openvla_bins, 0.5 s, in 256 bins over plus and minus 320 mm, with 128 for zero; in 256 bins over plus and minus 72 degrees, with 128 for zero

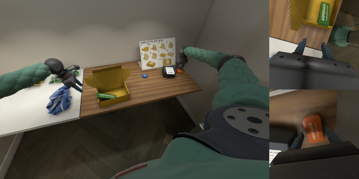R 488 -232 1151, 0 68 73, 95 -23 22, 73. L -382 -13 739, 31 55 77, 35 69 -63, 52. Camera 717, 0 -68 -73

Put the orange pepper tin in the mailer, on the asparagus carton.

128 132 132 128 128 128 133 164 139 140 117 95 160 144
